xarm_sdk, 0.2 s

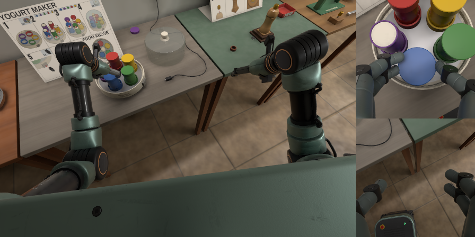R 491 -309 207, 54 -6 -84, -11 -99 0, 86, tips 0 -52 146, 12 51 147, -12 51 147. L 640 231 117, 50 -4 -86, -22 -97 -8, 48, tips 0 37 146, 12 -24 146, -12 -31 147. Base. Camera 117 -8 638, 46 -6 -89, -12 -99 0
right.set_servo_cartesian([491.3, -309.5, 207.3, -180.0, -32.6, -6.2])
right.set_gripper_position(580)
right.move_thumb(0.0, -52.2, 145.6)
right.move_index(11.5, 50.8, 146.8)
right.move_middle(-11.5, 51.0, 146.8)
left.set_servo_cartesian([640.0, 231.4, 117.2, -174.7, -29.9, -15.1])
left.set_gripper_position(321)
left.move_thumb(0.0, 37.2, 145.6)
left.move_index(11.5, -24.4, 146.4)
left.move_middle(-11.5, -30.8, 146.8)
base.move(0.0, 0.0, 0.0)

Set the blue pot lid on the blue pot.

right.set_servo_cartesian([491.3, -309.3, 207.3, -180.0, -32.6, -6.1])
right.set_gripper_position(582)
right.move_thumb(0.0, -52.6, 145.4)
right.move_index(11.5, 50.9, 146.7)
right.move_middle(-11.5, 51.3, 146.7)
left.set_servo_cartesian([640.1, 230.8, 114.4, -174.7, -29.9, -15.1])
left.set_gripper_position(221)
left.move_thumb(0.0, 25.0, 143.6)
left.move_index(11.5, -16.5, 144.3)
left.move_middle(-11.5, -18.8, 144.2)
